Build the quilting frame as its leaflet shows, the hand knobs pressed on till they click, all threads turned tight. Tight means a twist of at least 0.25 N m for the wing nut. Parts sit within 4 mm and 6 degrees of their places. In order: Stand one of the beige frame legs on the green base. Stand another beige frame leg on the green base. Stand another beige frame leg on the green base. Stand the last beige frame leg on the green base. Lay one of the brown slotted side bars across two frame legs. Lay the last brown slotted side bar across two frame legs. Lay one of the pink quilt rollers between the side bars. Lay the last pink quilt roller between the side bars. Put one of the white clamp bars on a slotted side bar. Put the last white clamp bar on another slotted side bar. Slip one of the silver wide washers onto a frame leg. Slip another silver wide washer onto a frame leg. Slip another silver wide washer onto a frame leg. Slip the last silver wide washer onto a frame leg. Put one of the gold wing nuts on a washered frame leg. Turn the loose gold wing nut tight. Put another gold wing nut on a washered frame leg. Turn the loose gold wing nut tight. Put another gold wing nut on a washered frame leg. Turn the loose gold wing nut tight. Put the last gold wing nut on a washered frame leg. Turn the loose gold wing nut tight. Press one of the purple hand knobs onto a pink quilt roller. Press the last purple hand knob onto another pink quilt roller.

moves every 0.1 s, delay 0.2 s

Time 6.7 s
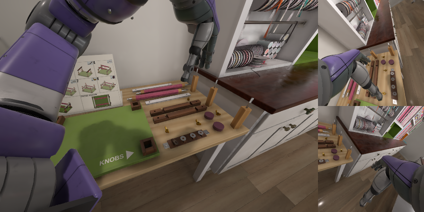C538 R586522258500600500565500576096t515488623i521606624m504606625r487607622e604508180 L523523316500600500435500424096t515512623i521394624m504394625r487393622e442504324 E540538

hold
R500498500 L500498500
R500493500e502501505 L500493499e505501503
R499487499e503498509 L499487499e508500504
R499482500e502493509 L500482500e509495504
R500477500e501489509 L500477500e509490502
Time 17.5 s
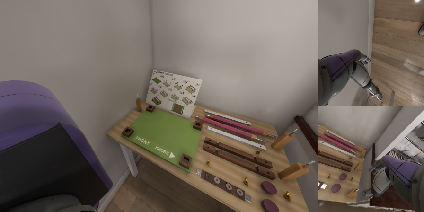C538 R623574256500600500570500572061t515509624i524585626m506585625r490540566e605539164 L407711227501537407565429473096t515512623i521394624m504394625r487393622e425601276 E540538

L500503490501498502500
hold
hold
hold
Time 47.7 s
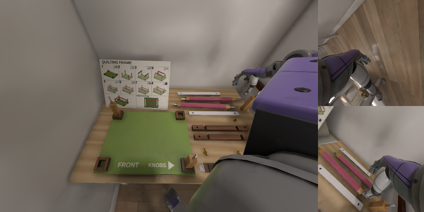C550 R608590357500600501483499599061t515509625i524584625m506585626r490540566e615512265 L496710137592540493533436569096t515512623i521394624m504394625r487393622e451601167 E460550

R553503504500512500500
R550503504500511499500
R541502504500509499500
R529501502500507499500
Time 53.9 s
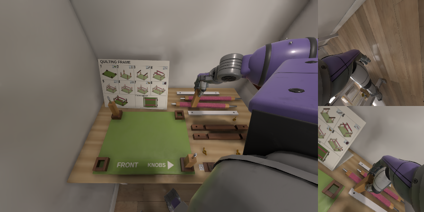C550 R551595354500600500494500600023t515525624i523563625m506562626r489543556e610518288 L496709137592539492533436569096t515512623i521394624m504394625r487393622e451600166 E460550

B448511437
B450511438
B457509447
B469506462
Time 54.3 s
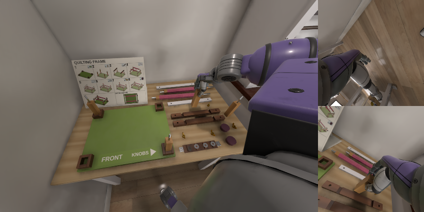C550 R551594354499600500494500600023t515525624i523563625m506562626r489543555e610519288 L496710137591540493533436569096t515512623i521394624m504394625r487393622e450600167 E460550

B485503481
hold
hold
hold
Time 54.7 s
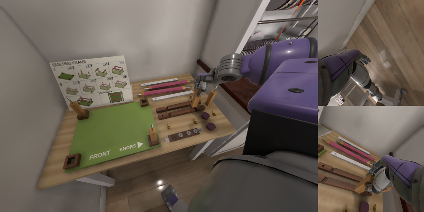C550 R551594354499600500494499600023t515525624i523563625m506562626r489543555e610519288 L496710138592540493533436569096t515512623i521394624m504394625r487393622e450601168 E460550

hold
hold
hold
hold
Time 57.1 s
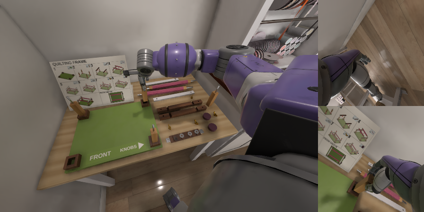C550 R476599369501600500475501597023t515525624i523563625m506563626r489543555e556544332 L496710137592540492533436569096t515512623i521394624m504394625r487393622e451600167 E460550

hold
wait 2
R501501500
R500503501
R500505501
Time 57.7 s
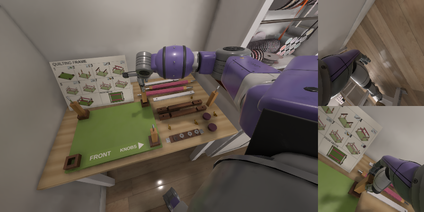C550 R475600369500600500475500597023t515525624i523563625m506563626r489543555e556544332 L496710137592540493533436569096t515512623i521394624m504394625r487393622e451600167 E460550

R499506501
R500506501501501501500
R500506500
R500506500500500500500
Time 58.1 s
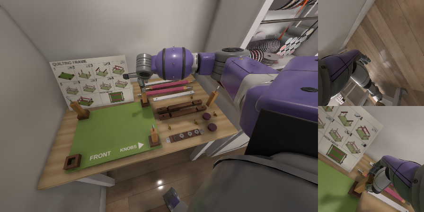C550 R475602370500600500475500597023t515525624i523563625m506563626r489543555e556545332 L496710137592540493533436569096t515512623i521394624m504394625r487393622e451600167 E460550

R500506500
R500505500
R500506500
R500506500
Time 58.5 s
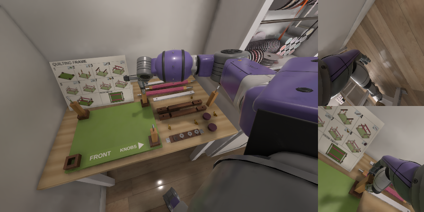C550 R475605370500600500475500597023t515525624i523563625m506563626r489543555e556546331 L496710137592540493533436569096t515512623i521394624m504394625r487393622e451600167 E460550

R500506500
R500506500
R500506500
R500506500
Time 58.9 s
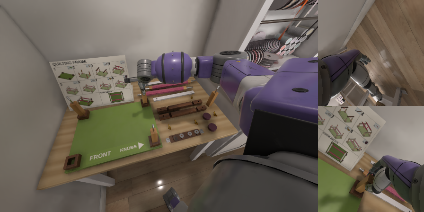C550 R475607370500600500475500597023t515525624i523563625m506563626r489543555e555547331 L496710137592540493533436569096t515512623i521394624m504394625r487393622e451600167 E460550

R500505500t502519495i499491497
hold
hold
Rt501511498i499495499m500494498
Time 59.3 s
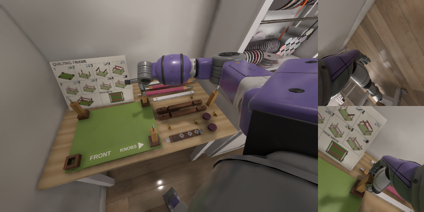C550 R475609370500600500475500597023t515524625i523563625m506562626r489543555e555548331 L496710137592540493533436569096t515512623i521394624m504394625r487393622e451600167 E460550

R500502500t500502500i500499500m500499500
R500501500t500499500i500501500m500501500
R500498500t500499500i500502500m500502500
R500486500t500499500i500502500m500502500
R501472500t500498500i500503500m500503500e504486502
R506459500t500494500i500508500m500509500r500499503e509480502
R514456500500499500500t500490500i500514500m500514500r500497506
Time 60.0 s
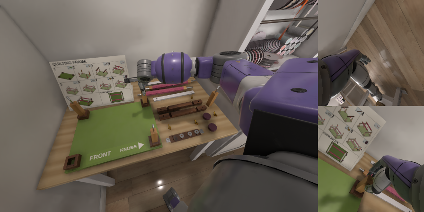C550 R475605370500600500475500597028t514522625i523565625m506565626r489543555e555547331 L496710137592540493533436569096t515512623i521394624m504394625r487393622e451600167 E460550

R531469501500498500500t501486500i500517500m500517500r501497507
R546488501t501491500r501499506
R555499500499497500500t500497500r500500504
R555501500499497500500r500500503
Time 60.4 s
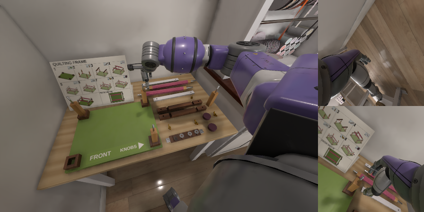C550 R484591370500600501474499596057t515510625i523581626m506582626r490540562e563540331 L496710137592539493533436569096t515512623i521394624m504394625r487393622e451600167 E460550

R555501501500497500500
R556501501500497500500
R556501500499497500500
R557501501499497500500
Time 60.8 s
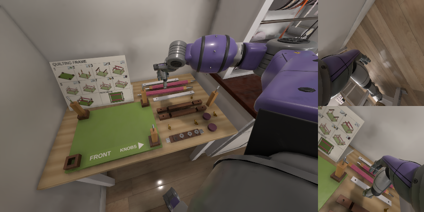C550 R509592370499600501469499595061t515509625i523585625m506585626r490540566e587533318 L496710137592540493533436569096t515512623i521394624m504394625r487393622e451600167 E460550

R556501501500497500500
R556501501e529485466
R556501501500498500500e524487467
R556501501500497500500e520485468
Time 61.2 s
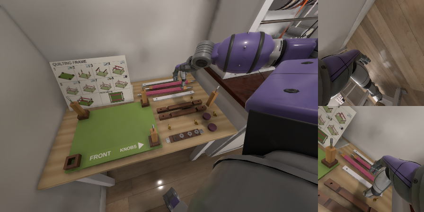C550 R530592370499600501465499594061t515509625i523585625m506585626r490540566e598527308 L496710137592540493533436569096t515512623i521394624m504394625r487393622e451600167 E460550

R555502500500497500500e515484472
R556501501500497500500e513486473
R555500501500497500500e511489475
R555501501
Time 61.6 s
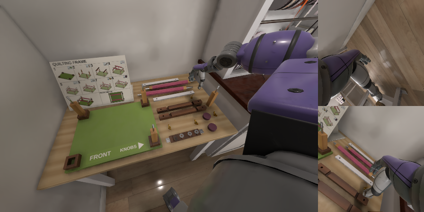C550 R553592370499600501462499592061t515509625i523585625m506585626r490540566e607521294 L496710137592540493533436569096t515512623i521394624m504394625r487393622e451601167 E460550

R555501501500497499500
R550501500
R541501500500498500500
R529501500500498500500
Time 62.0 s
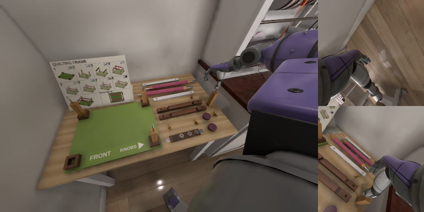C550 R575593371500600501458499591061t515509625i523585625m506585626r490540566e611517285 L496710137592540493533436569096t515512623i521394624m504394625r487393622e451600167 E460550

R515501501
hold
hold
hold
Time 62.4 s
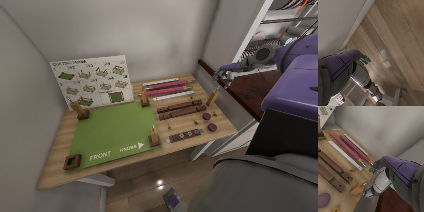C550 R586593371499600501457499590061t515509625i523585625m506585626r490540566e612520282 L496710137592540493533436569096t515512623i521394624m504394625r487393622e451600167 E460550

hold
R499511500499500500500i500497500m500497499
R499522500t500503499i500495500m500495499
R499532500i500495500m500495500
R500534500t500504500i500495500m500495500
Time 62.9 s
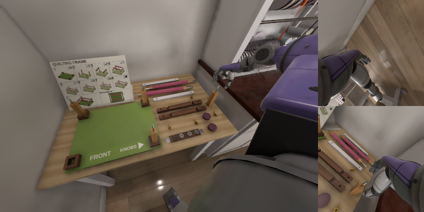C550 R586594371500600500457500590060t515509625i523584625m506584625r490540566e612520282 L496710137592540493533436569096t515512623i521394624m504394625r487393622e451600167 E460550

R500532500500500499500t500505500i500495500m500495500
R500527500i500495500m500495500
R499520499t500504500i500495500m501495500
R500511500t500504500i500495500m501495500
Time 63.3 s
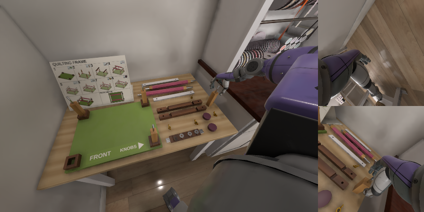C550 R586607371500600500457500590049t515514624i523577625m506577625r490540566e611523287 L496710137592540493533436569096t515512623i521394624m504394625r487393622e451600167 E460550

R500505500t500504500i500495500m500495500
Rt500504500i500495500m500495500
Rt500504500i500495500m500495500
Rt500505500i500495500m500495500
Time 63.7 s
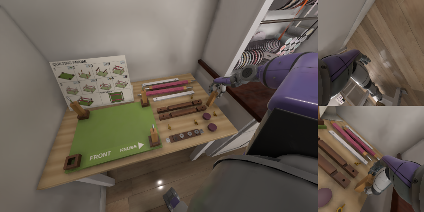C550 R585613371500600500457501590037t515519624i523571625m507571625r490540566e610525289 L496710137592540493533436569096t515512623i521394624m504394625r487393622e451600167 E460550

Rt500505500i500495500m500495500
Rt500505500i500495500m500495500
Rt500501500i500499500m500499500
Rt500507499i500497499m500498499r500500499
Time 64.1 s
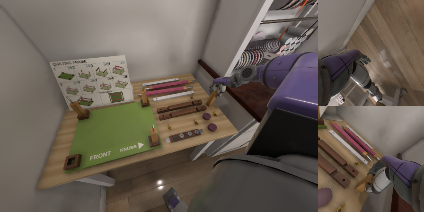C550 R585613371500600500457500590026t515524625i524564626m506564625r490540566e610525289 L496710137592540493533436569096t515512623i521394624m504394625r487393622e451600167 E460550

Rt501514497i499494498m499495498r500500497
Rt501519495i499492497m499492497
Rt501517495i499492497r500500497
Rt502518495i499490497m500491496r500500497
Rr500500497
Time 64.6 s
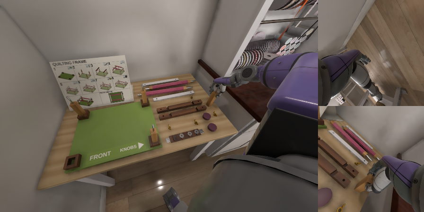C550 R585613371500600500457501590023t515525624i524564625m506564625r490540563e610525289 L496710137592540493533436569096t515512623i521394624m504394625r487393622e451600167 E460550

Rr500500497
hold
Rr500501497
R499500501
